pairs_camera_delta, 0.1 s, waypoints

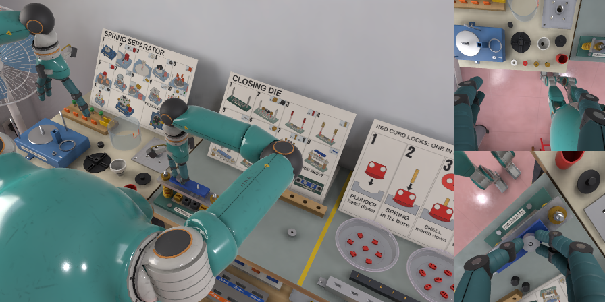R -133 72 1148, -2 72 70, -39 -65 66, 15, tips 0 -16 145, 12 16 146, -12 16 146. L -433 -130 1066, -2 71 70, 87 36 -33, 126, tips 0 75 145, 12 -74 147, -12 -74 147. Base. Camera 1794, 3 -71 -70

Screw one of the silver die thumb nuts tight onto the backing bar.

R: position x=+0 y=-1 z=+1 rotation rx=-0.6 ry=+30.3 rz=+29.4 grip=-14 thumb thumb_x=+0 thumb_y=+28 thumb_z=-15 index index_x=+0 index_y=-20 index_z=-8 middle middle_x=+0 middle_y=-22 middle_z=-10 | L: position x=+0 y=+0 z=+0 rotation rx=+0.9 ry=+0.2 rz=-0.1 | base forward=+0 left=-1 turn_left=+0.0
